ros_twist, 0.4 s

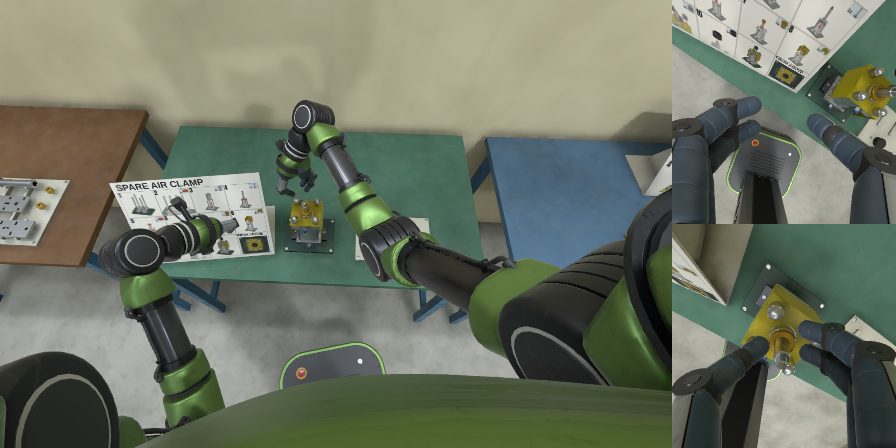R 594 4 253, 0 0 -100, 44 -90 0, 25, tips 0 -22 145, 12 21 147, -12 20 147. L 442 203 341, 40 -2 -92, 29 -95 14, 39, tips 0 29 146, 12 -27 146, -12 -28 146. Base. Camera 96 -11 1001, 44 -8 -89, -19 -98 0

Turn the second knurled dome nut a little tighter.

right_twist: {linear: {x: 0.004, y: 0.022, z: -0.053}, angular: {x: 0.00, y: 0.00, z: 0.66}}
right_gripper: {position: 0.025}
right_thumb: {thumb_x: 0.000, thumb_y: 0.000, thumb_z: 0.000}
right_index: {index_x: 0.000, index_y: 0.000, index_z: 0.000}
right_middle: {middle_x: 0.000, middle_y: 0.000, middle_z: 0.000}
left_twist: {linear: {x: 0.000, y: 0.000, z: 0.000}, angular: {x: 0.00, y: 0.00, z: 0.00}}
left_gripper: {position: 0.040}
left_thumb: {thumb_x: 0.000, thumb_y: 0.000, thumb_z: 0.000}
left_index: {index_x: 0.000, index_y: 0.000, index_z: 0.000}
left_middle: {middle_x: 0.000, middle_y: 0.000, middle_z: 0.000}
cmd_vel: {linear: {x: 0.000, y: 0.000}, angular: {z: 0.000}}
